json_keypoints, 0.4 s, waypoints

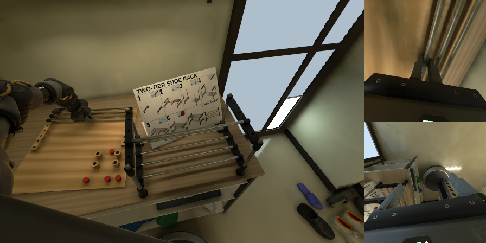R 382 -420 394, 0 0 -100, -84 -54 0, 110. L 596 650 33, 28 8 -96, 92 26 30, 14. Head 13 49. Camera 126 17 703, 64 14 -76, 22 -98 0
{"right": {"points": [381.9, -419.7, 514.4, 436.9, -384.7, 394.5, 327.3, -454.7, 394.3]}, "left": {"points": [562.0, 640.7, 147.3, 612.0, 654.6, 37.8, 580.4, 645.5, 27.6]}, "head": [0.221, 0.861]}

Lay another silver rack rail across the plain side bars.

{"right": {"points": [382.3, -419.8, 514.3, 437.1, -384.6, 394.4, 327.8, -454.9, 394.2]}, "left": {"points": [561.9, 641.6, 155.1, 605.5, 653.9, 43.5, 586.8, 648.5, 37.4]}}
